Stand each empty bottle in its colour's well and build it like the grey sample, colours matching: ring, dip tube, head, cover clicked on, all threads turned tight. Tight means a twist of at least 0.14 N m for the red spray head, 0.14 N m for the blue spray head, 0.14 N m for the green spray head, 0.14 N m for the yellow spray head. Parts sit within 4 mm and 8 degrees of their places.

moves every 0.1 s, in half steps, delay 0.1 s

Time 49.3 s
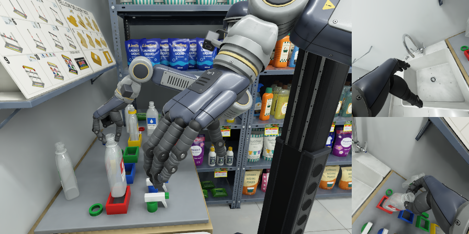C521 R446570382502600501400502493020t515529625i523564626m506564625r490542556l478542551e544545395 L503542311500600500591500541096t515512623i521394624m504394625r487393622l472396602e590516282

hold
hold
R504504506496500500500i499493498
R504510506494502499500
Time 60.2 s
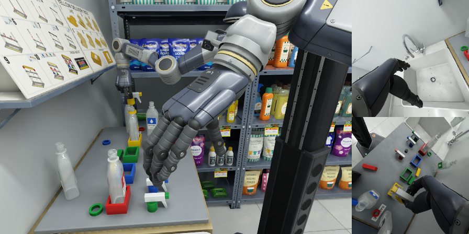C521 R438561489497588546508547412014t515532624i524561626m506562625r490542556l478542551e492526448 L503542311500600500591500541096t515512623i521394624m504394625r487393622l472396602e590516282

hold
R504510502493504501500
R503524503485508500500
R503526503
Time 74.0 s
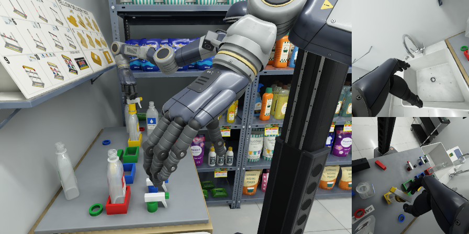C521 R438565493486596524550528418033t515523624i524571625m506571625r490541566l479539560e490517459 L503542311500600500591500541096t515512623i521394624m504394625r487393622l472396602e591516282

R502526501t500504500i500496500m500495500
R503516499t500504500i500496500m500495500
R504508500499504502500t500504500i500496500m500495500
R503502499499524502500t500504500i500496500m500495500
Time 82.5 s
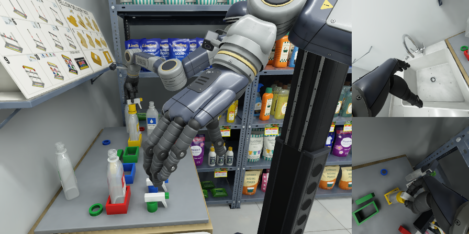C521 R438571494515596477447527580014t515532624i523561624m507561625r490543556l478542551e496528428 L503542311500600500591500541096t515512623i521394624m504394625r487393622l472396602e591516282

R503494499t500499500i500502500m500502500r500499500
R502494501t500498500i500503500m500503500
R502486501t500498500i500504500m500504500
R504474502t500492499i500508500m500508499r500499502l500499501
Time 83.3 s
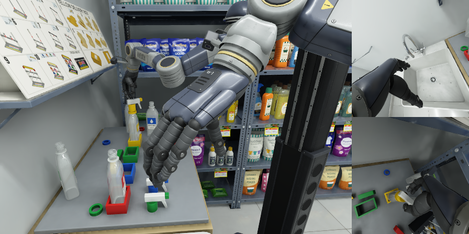C521 R438564494519596480433528569036t515521624i523572626m507572625r490541560l478540554e494525429 L503542311500600500591500541096t515512623i521394624m504394625r487393622l472396602e591516282

R501496498498402499500r500500504l500500503
R502500496500398500500r500500502
R502500496499396502500r500500502e490492539
R503500497500396500500l501500501
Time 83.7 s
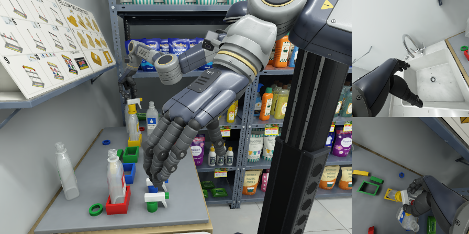C521 R438563494528596498404528507037t515520624i523572626m507573625r490540565l478540558e492523435 L503542311500600500591500541096t515512623i521394624m504394625r487393622l472396602e590516282

R503498497500398500500l501499502
R504500495500398500500l500499501e490486548
R506498496499398502500l500499501
R505498498499398502500
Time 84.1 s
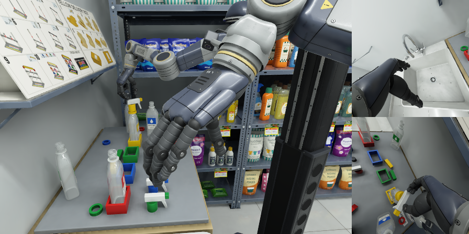C521 R438563494522596518427528438037t515520624i523572626m507573625r490540566l478539559e490521445 L503542311500600500591500541096t515512623i521394624m504394625r487393622l472396602e591516282

R507500499500396500500
R507498499500396500500e495482541
R507498499500398500500
R508498501500398500500
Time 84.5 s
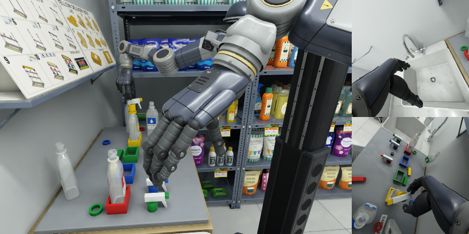C521 R438563494502596528492528404037t515520624i523572626m507573625r490540566l479539560e489518454 L503542311500600500591500541096t515512623i521394624m504394625r487393622l472396602e591516282

R508498501500404500500
R506498501500414500500
R506498501498438499500
R504498500498472499500
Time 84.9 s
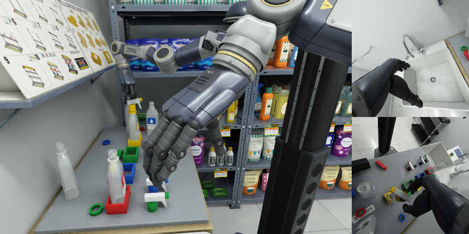C521 R438563494485596523555528421037t515520624i523572626m507573625r490540566l479539560e489517459 L503542311500600500591500541096t515512623i521394624m504394625r487393622l472396602e591516282

hold
hold
R503516499501510503500t500504500i500495500m500496500
R503532499501518503500t500505500i500494500m500495500
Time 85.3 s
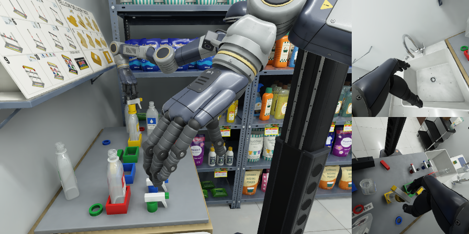C521 R438563494483596522559528424037t515520624i523572626m507573625r490540566l479539560e489516460 L503542311500600500591500541096t515512623i521394624m504394625r487393622l472396602e591516282

R503534497499514502500t500505500i500494500m500495500
R503526499t499504500i500494500m500495500
R504516500t499504500i500494500m500495500
R504508500500504500500t500504500i500493500m500495500
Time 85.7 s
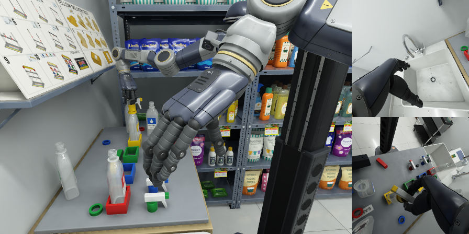C521 R438570494484596523552528420024t515526624i523564626m507566625r490540566l479539560e490520460 L502542311500600500591500541096t515512623i521394624m504394625r487393622l472396602e591516282

R503502499500524500500t500504500i500493500m500495500e497494497
R501500498500546500500t500499500m500495500
R498500499500564500500i500500499m500494500
R500500500500574500500t502508498i500496498m499497498
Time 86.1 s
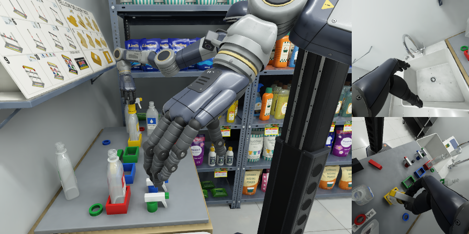C521 R438571493490596526532528409018t514526625i524558626m507561626r490540566l479539560e490520459 L503542311500600500591500541096t515512623i521394624m504394625r487393622l472396602e591516282

R500498500500574500500t503521495i499491497m499494497r500501498l500501498
R500498500500570500500t504531489i498486495m499490494r500500497l501500497
R500498500502568501500t505530489m499486494r500500497l501501497e499506471
R501500503502568501500t507529489m499485493r500500497l501501497
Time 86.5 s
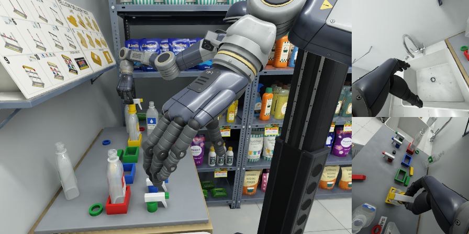C521 R438571493506596527480528406014t512529624i524555625m507562626r490540564l479539558e491522455 L503542311500600500591500541096t515512623i521394624m504394625r487393622l472396602e591516282

R501500503502562501500r500500497
R501500503502552501500t509529489r500500497l500500498
R503500503502530501500t510529489m498483492r500500497l500500498
hold
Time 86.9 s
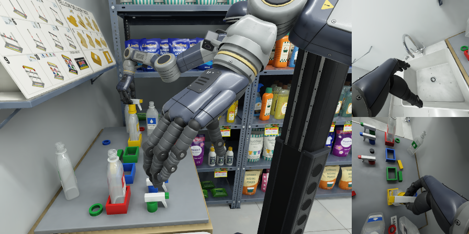C521 R438571493516596522444527422014t509529624i524553625m508563626r490540560l479540555e491524450 L503542311500600500591500541096t515512623i521394624m504394625r487393622l472396602e590516282

R504500502503504499500t513529489r500501497l500501498
hold
Rt514530489l500501498
R503500503503498499500t511523493i497493497m498487495
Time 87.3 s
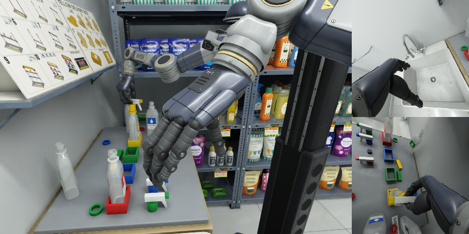C521 R438571493516596521442527423014t509529624i524553624m508563626r491541557l479541552e491524449 L503542311500600500591500541096t515512623i521394624m504394625r487393622l472396602e591516282

R504498502503486499500t504508498i499498499m499495498l500500501
R504498502503476499500t500499500i500501500m500501500r500500501
R504496502503482499500t500498500i501501500m500502500
Rt499497500i501502500m501504500
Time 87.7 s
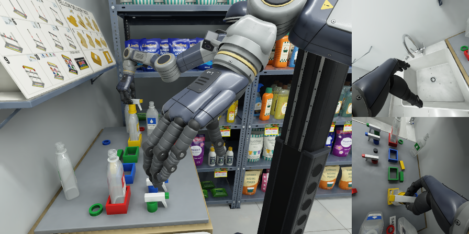C521 R438571494514596524452528417017t509527624i524555625m507564626r491541558l478541553e491524451 L502542311500600500591500541096t515512623i521394624m504394625r487393622l472396602e590516282

Rt500496500i500503500m500505500
R503498497t503490500i502517500m500510500r500500502l500500502
Rt505494500i499516500m499507500l500500503
Ri499512500r500499506l501498504
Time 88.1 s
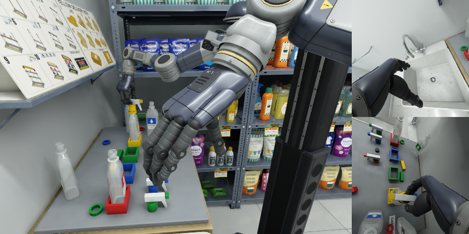C521 R438571494514596525453528416033t510521624i525566625m508572626r491541559l478541554e491524451 L503542311500600500591500541096t515512623i521394624m504394625r487393622l472396602e590516282

Rt503501500m499500500
Rr499500504l500500502
R502490501t501499500i500502500m500501499r499500502l500500502
R503468499r500500502
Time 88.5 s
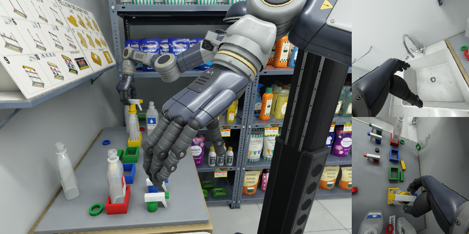C521 R438571494514596525453528416038t514520624i524573625m506573626r490540564l479540558e491524451 L503542311500600500591500541096t515512623i521394624m504394625r487393622l472396602e590516282

R500454489499502502500m500501500e490476489
R489458465497508503500l500499501
R479476439495514502500
R479510417494520504500
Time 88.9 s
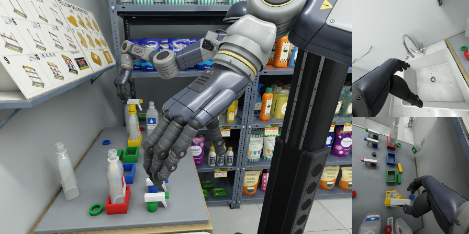C521 R436563489513597523449526418041t514519624i524575625m507575625r490540566l479539559e490520448 L503542311500600500591500541096t515512623i521394624m504394625r487393622l472396602e590516282

R480538409493524506500
R485554409493526506500
R489560415493526506500
R491568420492524508500e533532438
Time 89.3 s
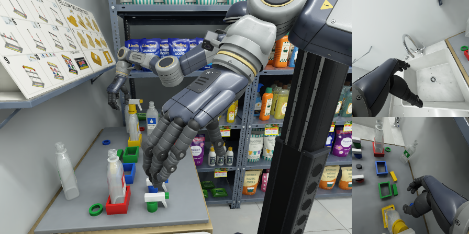C521 R431572469513598515434520427041t514519624i524575625m507575625r490540566l478539560e493525434 L502542311500600500591500541096t515512623i521394624m504394625r487393622l472396602e590516282

R491574424492524508500
R491578429492526508500
R492582433494526508500
R491586440494526508500
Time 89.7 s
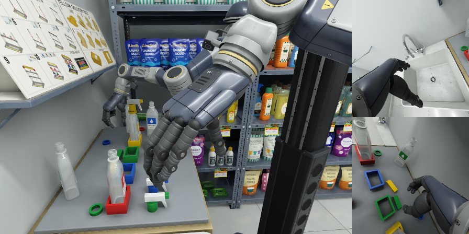C521 R429588452510599507421513441041t514519624i524575625m506575625r490540566l478539560e501533422 L503542311500600500591500541096t515512623i521394624m504394625r487393622l472396602e590516282

R491588444496524509500e537528475
R492592449496524509500e532524481
R491590455496524509500e525524491
R491584466496522509500
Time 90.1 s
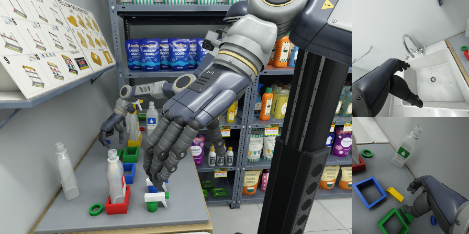C521 R426609439506600503410506456041t514519624i524575625m506575625r490540566l478539560e510540416 L503542311500600500591500541096t515512623i521394624m504394625r487393622l472396602e591516282

R492572477497518507500
R496556485498514506500
R499538493500510504500
R501518498
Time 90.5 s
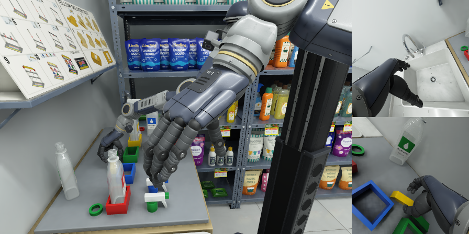C521 R424623434502600500405501468041t514519624i524575625m506575625r490540566l478539560e513544417 L503542311500600500591500541096t515512623i521394624m504394625r487393622l472396602e591516282

hold
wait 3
R501498503
R500498504
hold
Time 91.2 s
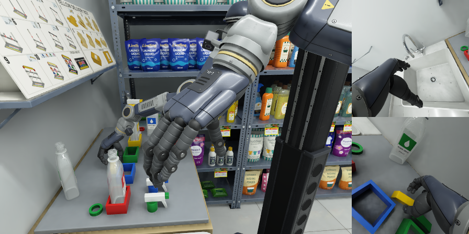C521 R424625434501600501405501469041t514519624i524575625m506575625r490540566l478539560e514545418 L503542311500600500591500541096t515512623i521394624m504394625r487393622l472396602e591516282

hold
hold
R502514501497500501500t501505500i500496500m500495500
R502528501
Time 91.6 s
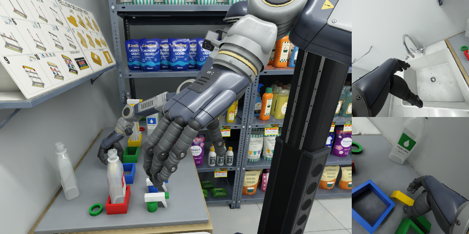C521 R424625434501600500405501469041t514519624i524575625m506575625r490540566l478539560e513545418 L503542311500600500591500541096t515512623i521394624m504394625r487393622l472396602e591516282

R503530503i500496500m500495500
R501520503t500504500i500496500m500495500
R502512501i500496500m500495500
R502506501t500503500i500496500m500495500
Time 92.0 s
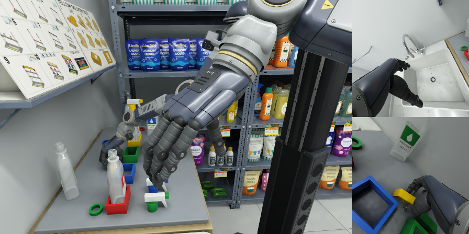C521 R423631435501600499405500469029t515525624i524569625m506567625r490540566l478539560e512546421 L503542311500600500591500541096t515512623i521394624m504394625r487393622l472396602e591516282

Rt500504500i500496500m500495500
Ri500496500m500495500
Rt500499500i500496500m500500499
Ri500496500
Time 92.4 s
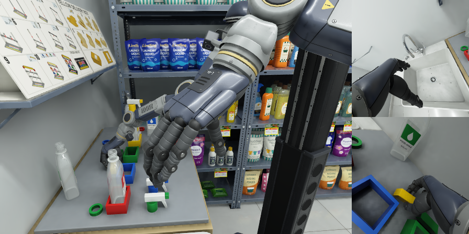C521 R423631435500600499405500469023t515526625i524565625m507563626r490540566l478539560e512546422 L503542311500600500591500541096t515512623i521394624m504394625r487393622l472396602e591516282

Rt500505499i499500500m500497499
Rt501511498i499499499m500494499r500501498l501501498
R504496502t501515497i499497499m499493499r500500497
R504480502500504500500t501513497m499493498l501500497
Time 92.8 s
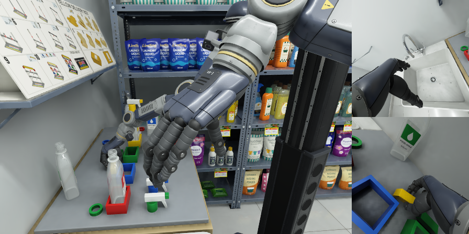C521 R423631435500600499405500469022t515527624i524564625m507563626r490540565l479539559e512546422 L503542311500600500591500541096t515512623i521394624m504394625r487393622l472396602e591516282

R505464504500510500500i499495499r500500497l500500497e506490472
R508452512501518498500m500492497r500500497e510486461
R513446516501528498500t500511497r500500497l500500498e514486458
R517442522502534496500r500500497l501501498
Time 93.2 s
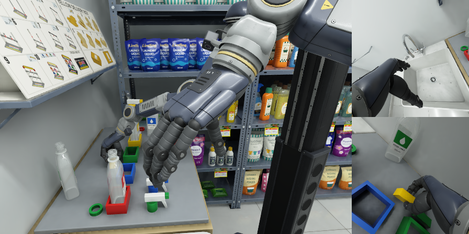C521 R425623436501600500402501479021t515528624i523564625m506563626r491540561l479540555e514545416 L503542311500600500591500541096t515512623i521394624m504394625r487393622l472396602e590516282

R518438525500536496500
R519438528500536496500r499501497l500501498
R519438528500536496500
R518440529500536496500e496464468
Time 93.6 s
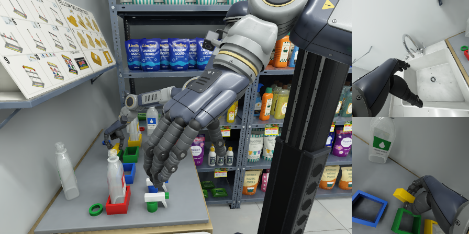C521 R428610441503600499400503507021t515527624i523564625m506563626r490541558l479541553e518541407 L503542311500600500591500541096t515512623i521394624m504394625r487393622l472396602e591516282

R518442529500536496500r500501499l500501498
R519442532500536496500
R521442533500536496500
R521442533498536495500r500501499
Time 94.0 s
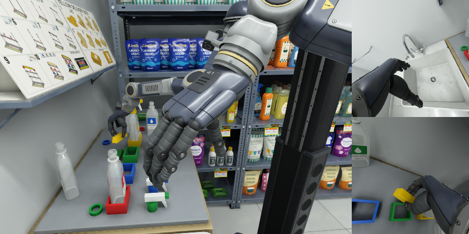C521 R432597448506600497406506534021t515527624i523564625m506563626r490541557l478542551e518534400 L503542311500600500591500541096t515512623i521394624m504394625r487393622l472396602e591516282

R522444535498536495500
R520444539498536495500e484466491
R520444539497536497500e482464492
R520446539499536497500
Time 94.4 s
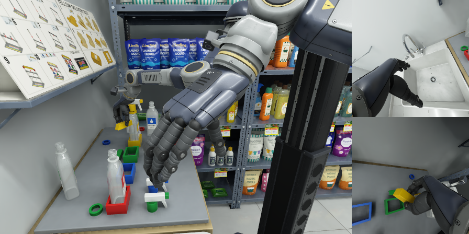C521 R436585455508599493419510558021t515527624i523564625m506563626r490542556l478542551e516527397 L503542311500600500591500541096t515512623i521394624m504394625r487393622l472396602e591516282

R521448542499536497500
R520448544497536497500
R521450546495536496500
R521454548497536497500
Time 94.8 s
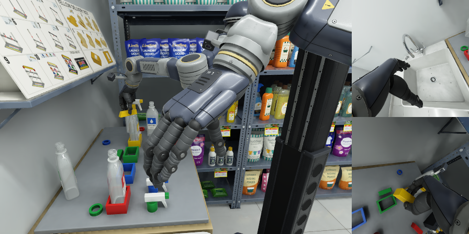C521 R441574464507599489438513578021t515527624i523564625m506563626r490542556l478542551e512521397 L503542311500600500591500541096t515512623i521394624m504394625r487393622l472396602e590516282

R518456549497536497500e471472518
R516458553497536497500t499511497m499492496r499501500e469470521
R515460556496536498500
R511466559496536498500
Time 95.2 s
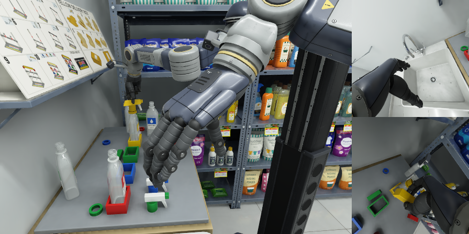C521 R444564475506599485462516591021t515527624i523564625m506562625r490543556l478542551e506515401 L503542311500600500591500541096t515512623i521394624m504394625r487393622l472396602e590516282

R505472563496536498500
R496480566496536498500
R488490564496534500500
R483500556496532500500
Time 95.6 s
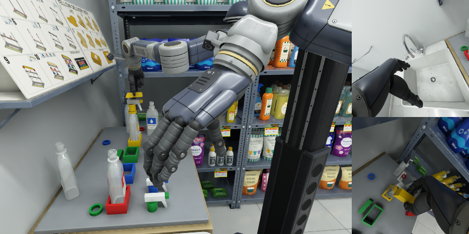C521 R444559488502598481489519598021t515527624i523563625m506562625r489543556l478542551e498511411 L503542311500600500591500541096t515512623i521394624m504394625r487393622l472396602e591516282

R479508543497528501500e473492552
R483514530498522499500
R489516515498514499500
R496510505499508502500
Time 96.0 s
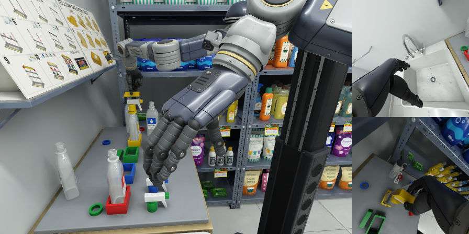C521 R440561496499598478508522597021t515527624i523563625m506562625r489543556l478542551e492509422 L502542311500600500591500541096t515512623i521394624m504394625r487393622l472396602e591516282

hold
hold
hold
hold
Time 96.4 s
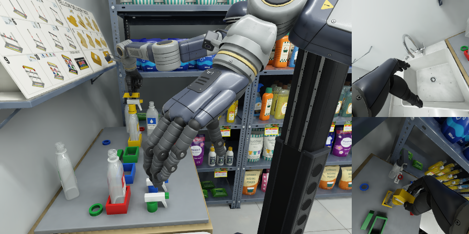C521 R439562497497598478510522597021t515527624i523563625m506562625r489543556l478542551e491510424 L503542311500600500591500541096t515512623i521394624m504394625r487393622l472396602e590516282

hold
R502504501499494502500
R501510503497490501500
R502512501497494501500
R503510499
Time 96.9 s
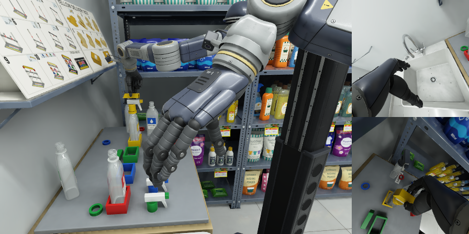C521 R439563497498597478506523597021t515527624i523563625m506562625r489543556l478542551e491510424 L503542311500600500591500541096t515512623i521394624m504394625r487393622l472396602e590516282

R503504497
R502500494502500501500
R501498492513500499500
R502498490525500498500
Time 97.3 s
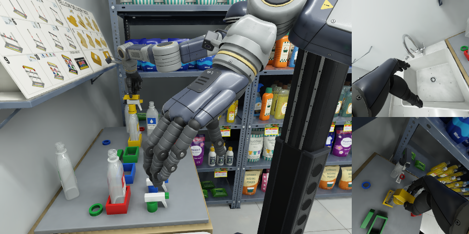C521 R439565496498597477505523597021t515527624i523563625m506562625r489543556l478542551e492511423 L503542311500600500591500541096t515512623i521394624m504394625r487393622l472396602e590516282

R502500490528500497500t499511498i500497499
R501502492528500497500
R502508496518500499500
R502514501e506508496
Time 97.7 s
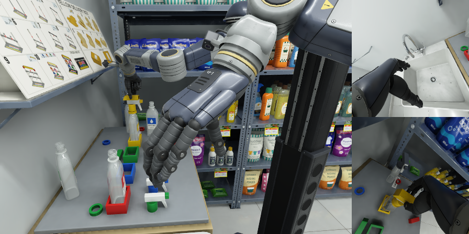C521 R439565495500600497506503600021t514527625i523563625m506562625r489543556l478542551e496519417 L503542311500600500591500541096t515512623i521394624m504394625r487393622l472396602e590516282

R503516503
R501516503
hold
R504502502
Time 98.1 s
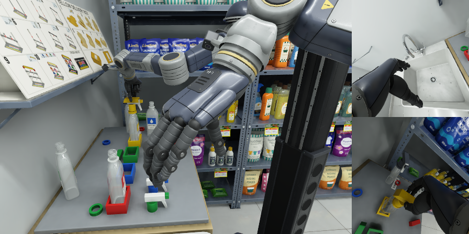C521 R439569495500600499506501600021t514526625i523563625m506562625r489543556l478542551e497521417 L503542311500600500591500541096t515512623i521394624m504394625r487393622l472396602e591516282

hold
hold
hold
R502500501
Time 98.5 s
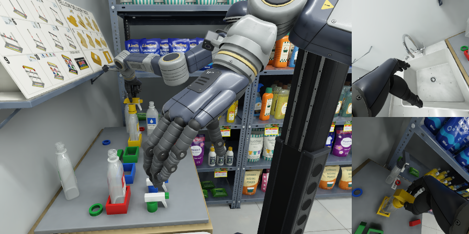C521 R439569495500600499506501600021t514526625i523563625m506562625r489543556l478542551e497521417 L503542311500600500591500541096t515512623i521394624m504394625r487393622l472396602e591516282

hold
Rt500514496i500496499m500492496
Rt501525492i499491497m500487494r500500501l500500501
R502502501t503536485i498485495m500482491
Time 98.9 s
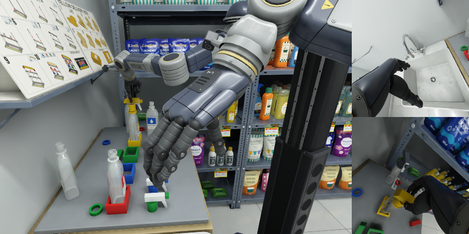C521 R439569495500600499506501600021t514527625i523563625m506562625r489543556l478542551e497521417 L503542311500600500591500541096t515512623i521394624m504394625r487393622l472396602e591516282

R502510501m499481491r501500500
R504518502t503536485i498485494m498480490r500500499
R504526500l500500499
R502532501t505535485
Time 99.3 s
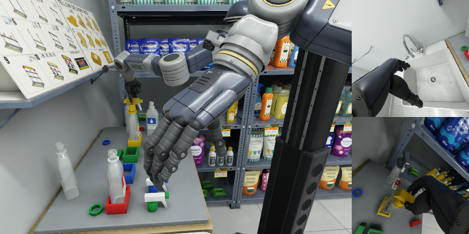C521 R439569495499600500506500600019t513528624i523562625m503562625r490543557l478542552e498521417 L503542311500600500591500541096t515512623i521394624m504394625r487393622l472396602e591516282

R500534500t507537484i498484494m506483493
hold
R499520502
R499506502
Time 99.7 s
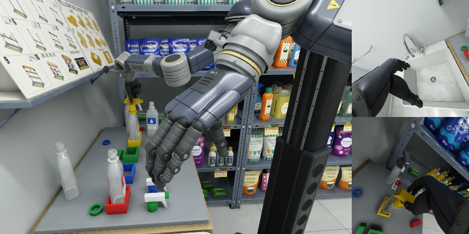C521 R439570495499600500506500600019t515528624i524562624m506562624r490543556l478542551e498522418 L503542310500600500591500541096t515512623i521394624m504394625r487393622l472396602e590516282

R499496502
R502488501
R504488502
hold
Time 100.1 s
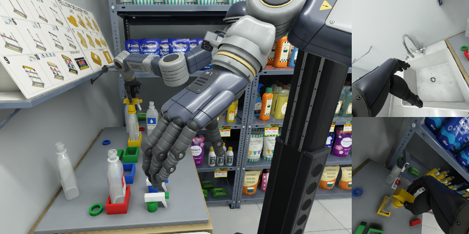C521 R438569495500600499506501600019t516528624i524562625m508562625r490543556l478542551e498521417 L502542311500600500591500541096t515512623i521394624m504394625r487393622l472396602e590516282

hold
hold
hold
R500498500
